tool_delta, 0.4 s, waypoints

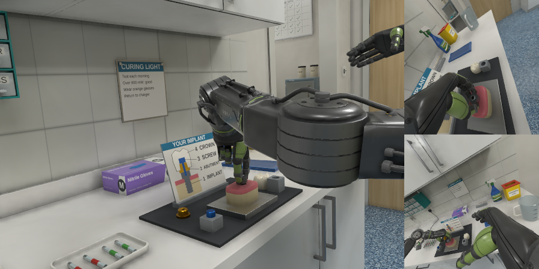R 460 -64 869, -75 45 -48, -53 2 85, 96, tips 15 -12 123, 21 106 124, 4 106 125, -13 107 122, -28 104 102. L 75 212 722, 0 100 0, -27 0 -96, 18, tips 15 -31 124, 24 -66 125, 6 -62 125, -10 -42 56, -22 -42 51. Camera 292, -1 14 99, 100 7 0

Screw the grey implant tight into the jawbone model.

R501500500500500500500 L502501500500500476509t500505500i500495500m500495500r500501500l500500500
